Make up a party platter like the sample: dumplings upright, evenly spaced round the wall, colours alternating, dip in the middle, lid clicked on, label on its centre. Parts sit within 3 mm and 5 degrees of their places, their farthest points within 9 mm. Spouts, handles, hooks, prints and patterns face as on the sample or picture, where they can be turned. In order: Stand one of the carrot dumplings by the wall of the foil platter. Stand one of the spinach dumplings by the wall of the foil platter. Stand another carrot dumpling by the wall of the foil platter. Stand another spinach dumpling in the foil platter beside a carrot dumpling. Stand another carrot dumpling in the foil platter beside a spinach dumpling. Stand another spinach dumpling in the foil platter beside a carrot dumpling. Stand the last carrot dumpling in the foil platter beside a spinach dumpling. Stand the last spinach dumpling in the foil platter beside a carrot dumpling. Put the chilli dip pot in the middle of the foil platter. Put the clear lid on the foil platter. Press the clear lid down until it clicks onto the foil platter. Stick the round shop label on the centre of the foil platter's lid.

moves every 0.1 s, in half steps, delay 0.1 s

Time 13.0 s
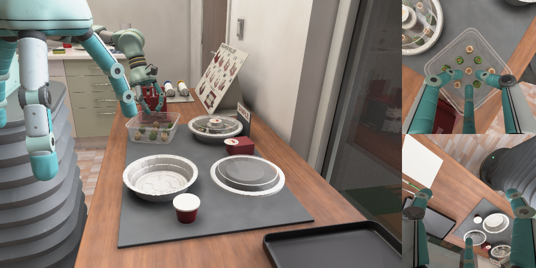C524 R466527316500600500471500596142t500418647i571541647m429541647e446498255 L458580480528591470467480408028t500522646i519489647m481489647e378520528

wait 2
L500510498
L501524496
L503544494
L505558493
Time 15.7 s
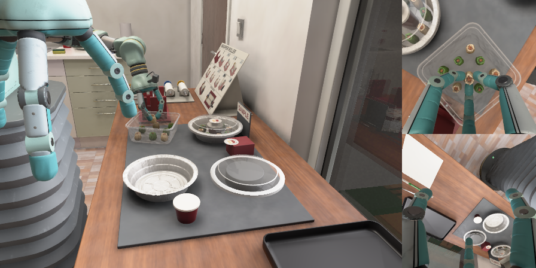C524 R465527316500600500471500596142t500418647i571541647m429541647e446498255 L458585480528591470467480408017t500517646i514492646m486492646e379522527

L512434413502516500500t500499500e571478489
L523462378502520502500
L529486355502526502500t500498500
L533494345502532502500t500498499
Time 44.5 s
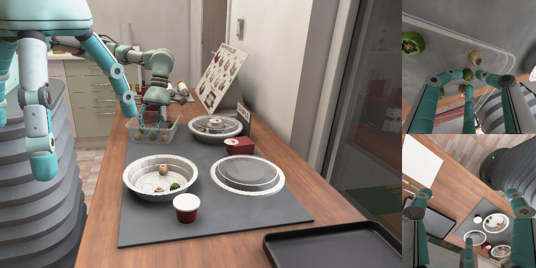C524 R466527316500600500471500596142t500418647i571541647m429541647e446497255 L461596468488591461570480431028t500522647i519489647m481489647e403535518

hold
hold
hold
Lt500495500i496502500m504502500
Lt500497499i496503498m504502499
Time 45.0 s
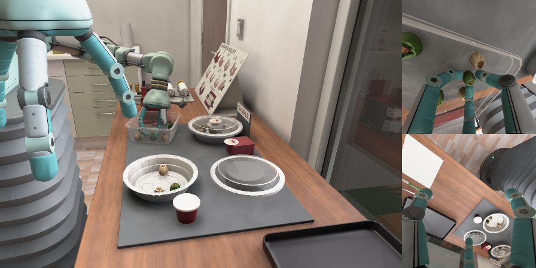C524 R466527316500600500471500596142t500418647i571541647m429541647e446497255 L461597468488591461570480431028t500522647i519489647m481489647e403537518

Lt500496498i494503497m505502498
Lt500497499i495503498m505502498
Lt500499500i499501500m501501500
Lt500498500i497502499m503502499
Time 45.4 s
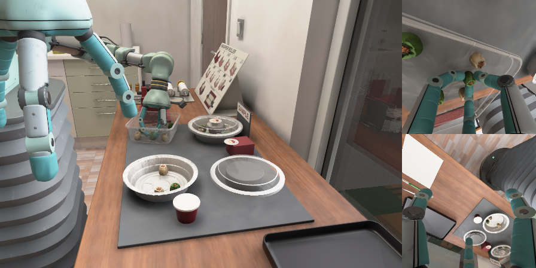C524 R466527316500600500471500596142t500418647i571541647m429541647e446497255 L461597468488591461570480431020t500518646i515491646m485491646e403537518

L498496500
L500484502t500497499
L499468504
L500450508m503501499
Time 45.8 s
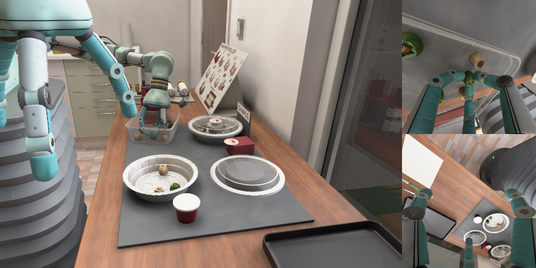C524 R466527316500600500471500596142t500418647i571541647m429541647e446497255 L461596468488591461570480431019t500518646i515492646m485492646e403536518

L500436510
L502428511
L503424507i496502499
L505416487500504500500
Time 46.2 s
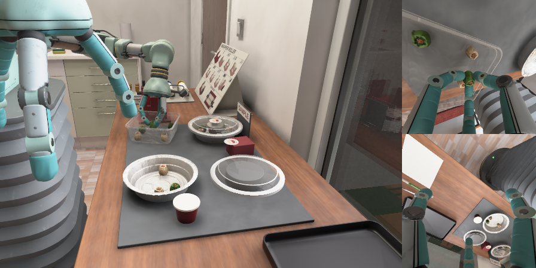C524 R466527316500600500471500596142t500418647i571541647m429541647e446497255 L461586470488591461570480431019t500517646i515492646m485491646e403532519

L508414459500508500500
L510434414500512500500m503502499
L513462376502514500500e584508455
L514486352502520500500
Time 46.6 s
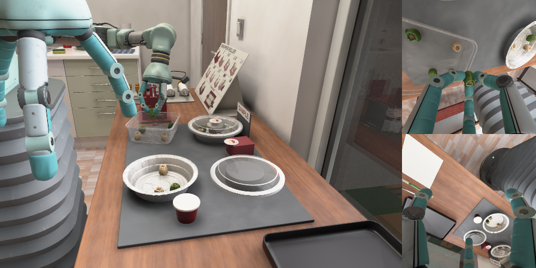C524 R465527316500600500471500596142t500418647i571541647m429541647e446497255 L463574462487592462566480428018t500517646i515492646m485492646e407526518

L515496342500526500500
L515498342500530500500
L515498342500534500500
L514496342498534500500
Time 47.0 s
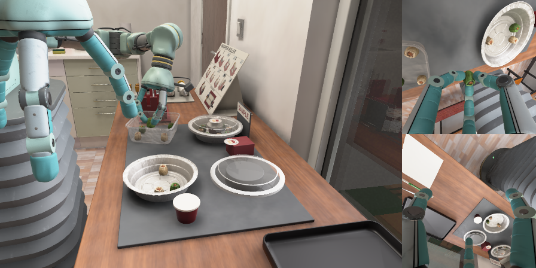C524 R466527316500600500471500596142t500418647i571541647m429541647e446497255 L466573435481592465555481419018t500517646i515492646m486492646e425529507

L514496342498532500500
L513498344498526500500
L514504348498520500500e577514372
L512530372498514500500
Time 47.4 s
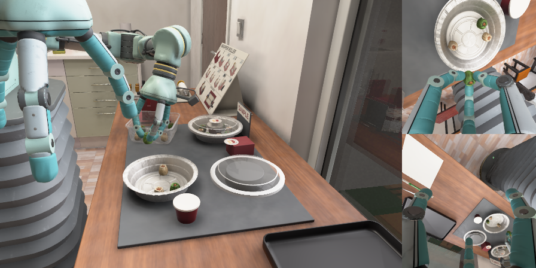C524 R466527316500600500471500596142t500418647i571541647m429541647e446497255 L469573405474592469538480410018t500517646i515492646m486492646e446530482

L506556401498510500500
L503564443
L499554473498504500500
L499532494
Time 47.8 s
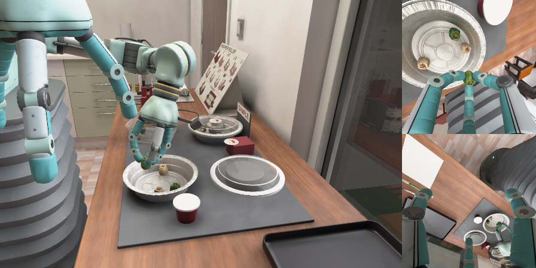C524 R466528316500600500471500596142t500418647i571541647m429541647e446497255 L470582393472591470534480408018t500517646i515492646m486492646e450535471

L498514500500502498500
hold
hold
hold
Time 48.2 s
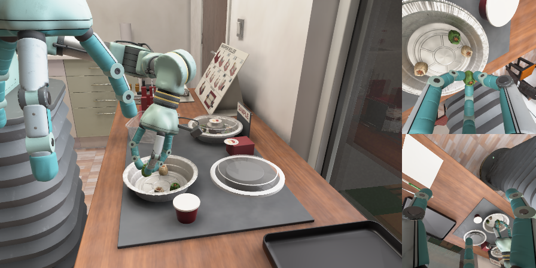C524 R466527316500600500471500596142t500418647i571541647m429541647e446497255 L471585392473592470533480408018t500517646i515492646m486492646e450537470

hold
hold
L497496504
L497496506
hold
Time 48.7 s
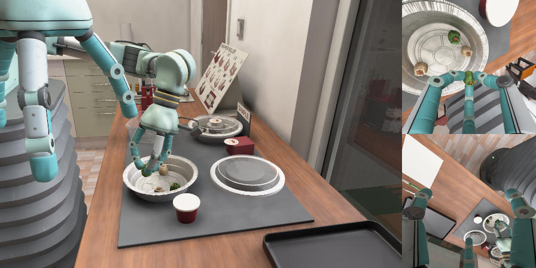C524 R466527316500600500471500596142t500418647i571541647m429541647e446497255 L471585392473592470533480408018t500517646i515492646m486492646e450537470

hold
hold
L494512499
L493530497
L491552494
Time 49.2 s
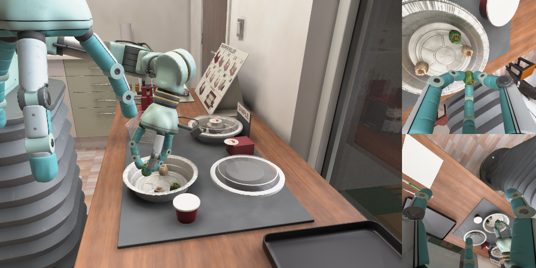C524 R466527316500600500471500596142t500418647i571541647m429541647e446497255 L470585393473592470533480408018t500517646i515492646m486492646e450537470

L491562494
L493556495
L493542497
L494522499
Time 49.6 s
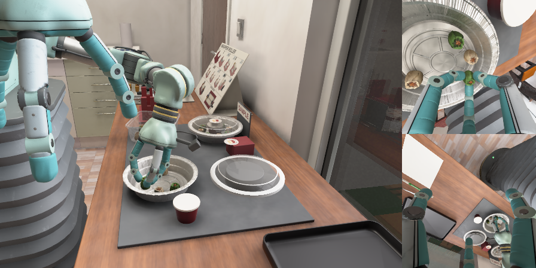C524 R466527316500600500471500596142t500418647i571541647m429541647e446497255 L469595391472591470533480408018t500517646i515492646m486492646e448543469

hold
hold
L498498502
hold
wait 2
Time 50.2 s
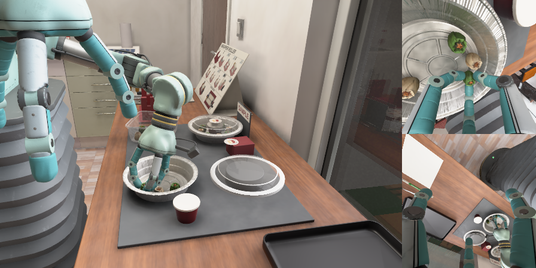C524 R466527316500600500471500596142t500418647i571541647m429541647e446497255 L469598391473592470533480408018t500517646i515492646m486492646e448544468

Lt500501500i500500499m500499500
Lt500502500i502498500m497498500
Lt500503501i503498501m497498501
Li503498501m497498501
Li502499500
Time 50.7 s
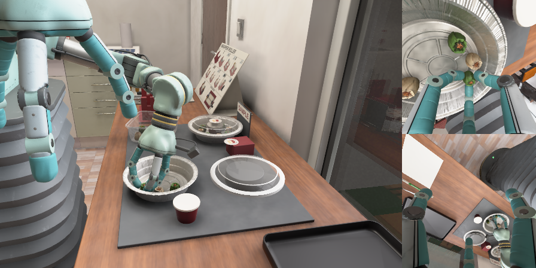C524 R466527316500600500471500596142t500418647i571541647m429541647e446497255 L469598391473592470533480408022t500519646i516491646m484491646e448544468

L500490502
L501478504
L505456507
L508434512
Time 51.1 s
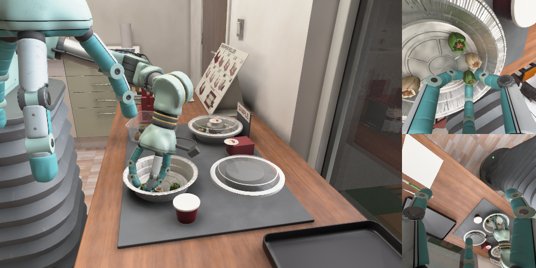C524 R466527316500600500471500596142t500418647i571541647m429541647e446497255 L469597391473592470533480408026t500520647i518490646m482490647e448544469

L511414518498500498500e512454512
L514402525499500496500
L509404549498500491500
L503418584496500487500
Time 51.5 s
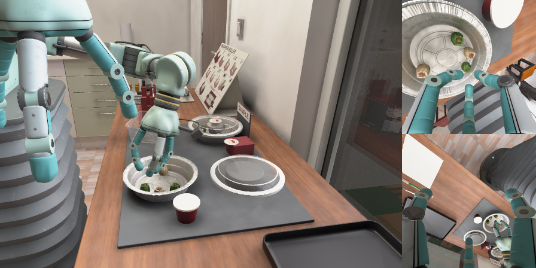C524 R466528316500600500471500596142t500418647i571541647m429541647e446497255 L471584394474592470533479408026t500520647i518490646m482490647e450536471

L496442619494502480500
L489468643491502474500
L485484654491502464500
L481494657490502455500e370516640
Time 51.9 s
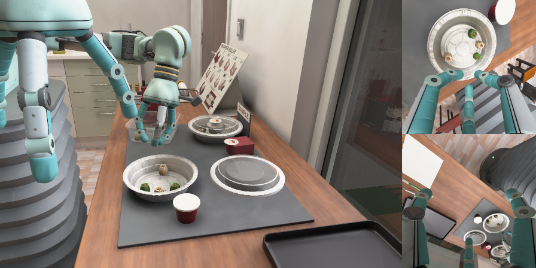C524 R466527316500600500471500596142t500418647i571541647m429541647e446497255 L472573414485593466529472409026t500520647i518490646m482490647e438529494

L479496657489502449500e349520634
L479500655488504447500
L481500655489504449500
L483500656492502454500
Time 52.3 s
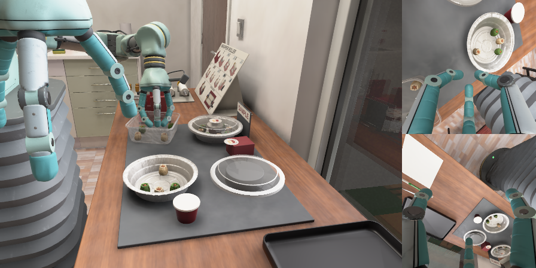C524 R466527316500600500471500596142t500418647i571541647m429541647e446497255 L470573437509592461520460411026t500520647i518490646m482490647e418532511

L484506648495500462500
L485520634495500473500
L489534602497500481500
L492540562498500487500
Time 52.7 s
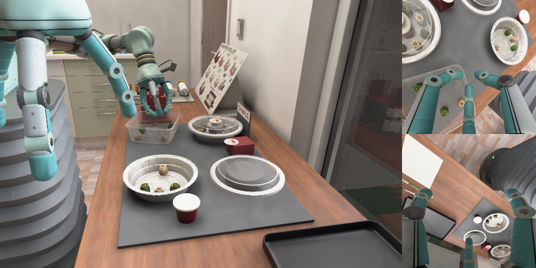C524 R465527316500600500471500596142t500418647i571541647m429541647e446497255 L468574461529585457508453412026t500520647i518490646m482490647e391532523

L495532528500500492500
L497518507
L498506502
hold
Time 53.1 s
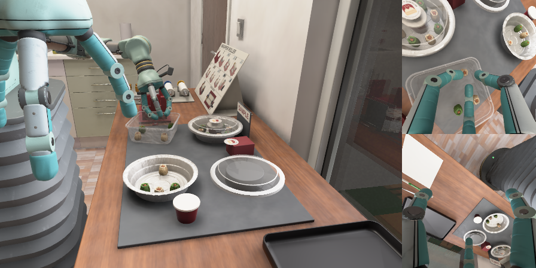C524 R466527316500600500471500596142t500418647i571541647m429541647e446497255 L467580469534583456505451413026t500520647i518490646m482489647e383533525

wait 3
L498498498
L499498496
hold
hold
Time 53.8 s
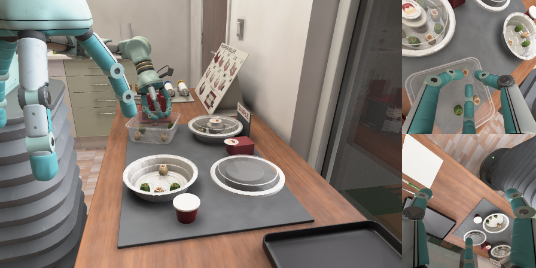C524 R466527316500600500471500596142t500418647i571541647m429541647e446497255 L468580469534583456505452413026t500520647i518490646m482489647e383533525

hold
L500508498t500502500i501499500m499500500
L501522496
L503544494
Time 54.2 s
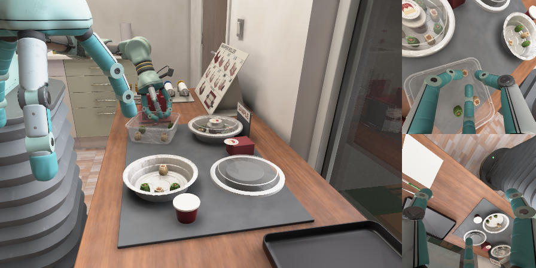C524 R466527316500600500471500596142t500418647i571541647m429541647e446497255 L468581469534583456505452413027t500521647i518489646m482489647e383534524

L503558493
L506566491
L506564491
L505550493
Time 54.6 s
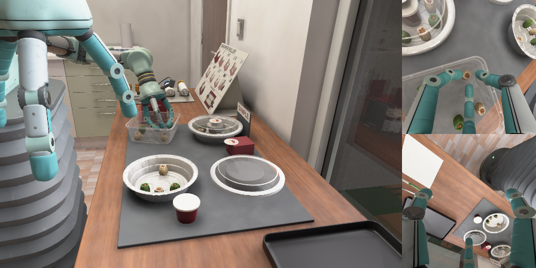C524 R466527316500600500471500596142t500418647i571541647m429541647e446497255 L469591468534583456505452413028t500522647i519489646m481489647e384538523

L503534494
L500518498
hold
L498500500
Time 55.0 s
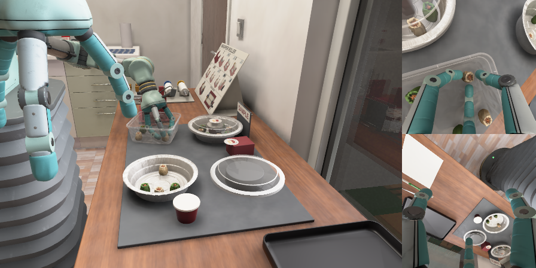C524 R466527316500600500471500596142t500418647i571541647m429541647e446497255 L470597467534583456505452413028t500522647i519489646m481489647e385541522

Li500501501
Lm500499500
hold
Lt500498499i498501499m502501499
Lt500495498i495503497m505503498
hold
Lt500497499
Lt500499501i500500501m501500501
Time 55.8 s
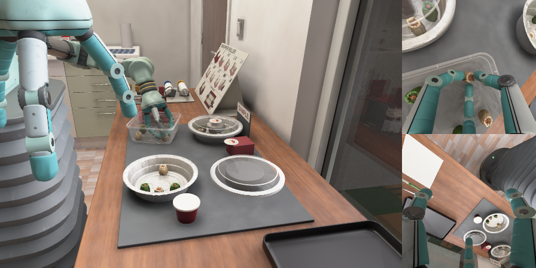C524 R466527316500600500471500596142t500418647i571541647m429541647e446497255 L470597467534583456505452413020t500519645i515491645m485491645e385542522

Lt500501500m500500501
Lt500499500i498501500m502501500
Lt500498499i497502499m503502499
L496490501
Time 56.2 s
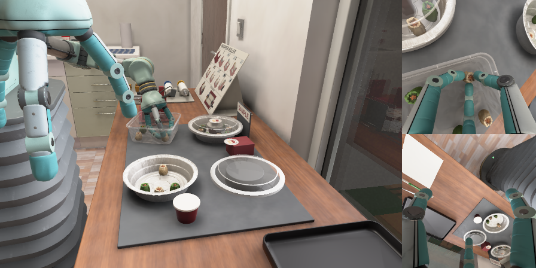C524 R466527316500600500471500596142t500418647i571541647m429541647e446497255 L470597467534583456505452413019t500518646i515491646m486492646e385542522

L495476503
L495458505
L493440507t500498500
L491430506
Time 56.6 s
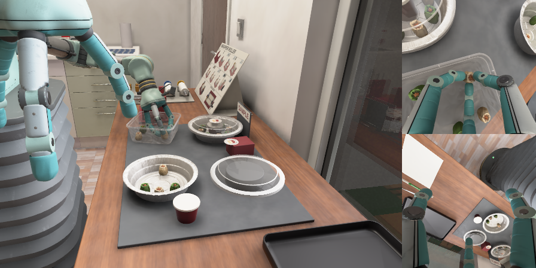C524 R466527316500600500471500596142t500418647i571541647m429541647e446497255 L469593467534583456505452413017t500518646i514492646m487493646e385539523

L490422508
L496418491500496500500i497501499m503501499
L503414460500490500500t500498499
L516428417502484502500
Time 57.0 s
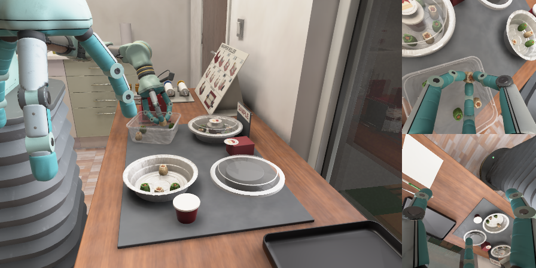C524 R465527316500600500471500596142t500418647i571541647m429541647e446497255 L468581468535583457506452413016t500517646i514492646m487493646e385534524

L527454381502478502500
L535480356502470502500
L540492343502460500500
L539496338500452500500
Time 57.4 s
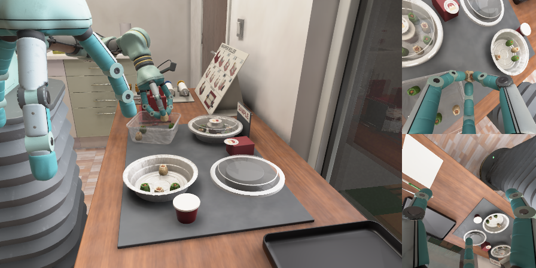C524 R466527316500600500471500596142t500418647i571541647m429541647e446497255 L473574448539584463519453414016t500517646i514492646m487492646e404537517

L539494338500448498500
L538496340498452498500
L540496341497462495500e651478366
L536512354497470495500e630456374
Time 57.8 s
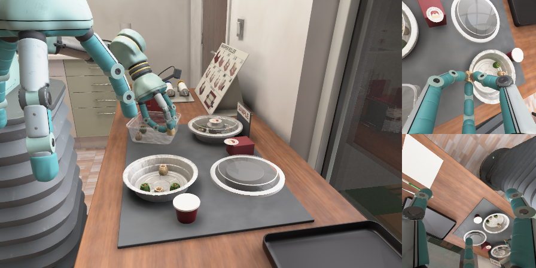C524 R466527316500600500471500596142t500418647i571541647m429541647e446497255 L480574425547584474540454421016t500517646i514492646m487492646e425540503

L529542379499478496500e603438395
L517562420498484498500e567448423
L507562461e539454454
L500544488498494500500e520466479
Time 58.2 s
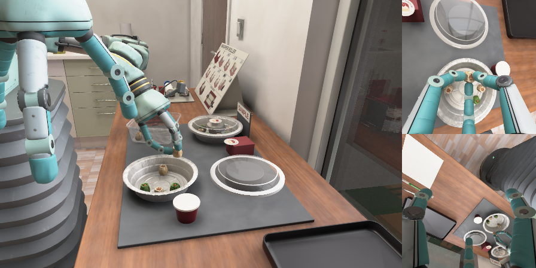C524 R466528316500600500471500596142t500418647i571541647m429541647e446497255 L486581402552583481551452428016t500517646i514492645m487492646e446530482

Le510480492
hold
hold
hold
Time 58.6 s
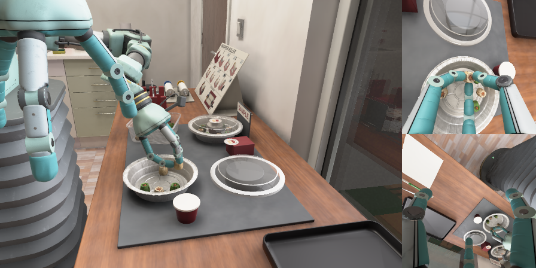C524 R466527316500600500471500596142t500418647i571541647m429541647e446497255 L486585401553583482552452430016t500517646i514492645m487492646e447528481

L500512500e501502496
L504528499e506494491
L506548499e509490485
L508560500e517476477
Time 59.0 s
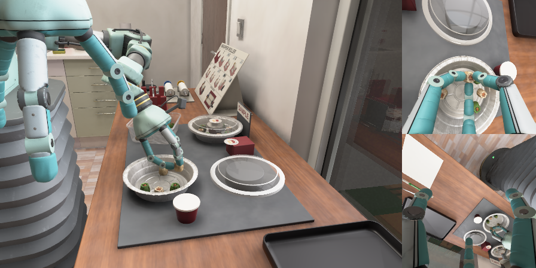C524 R466527316500600500471500596142t500418647i571541647m429541647e446497255 L487587401553583482552452430016t500517646i514492645m487492646e447527481

L506554499e517474475
L504540499e514478478
L502520500e509486485
hold
